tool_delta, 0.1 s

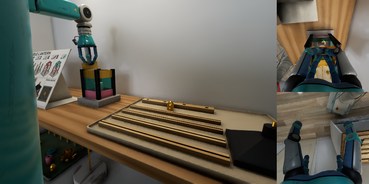R 369 -64 -113, 0 100 0, -15 0 99, 126, tips 0 -73 123, 72 0 123, 0 72 123, -72 0 123. L -243 -12 636, 5 99 9, -23 -7 97, 3, tips 0 9 122, 8 0 122, 0 -8 122, -8 0 123. Base. Head 51 12. Camera 986, 0 21 98, 100 0 0

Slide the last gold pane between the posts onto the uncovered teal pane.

R500500500 L500500507505502500497t500491495i486501491m500514492r515501491 B500500500
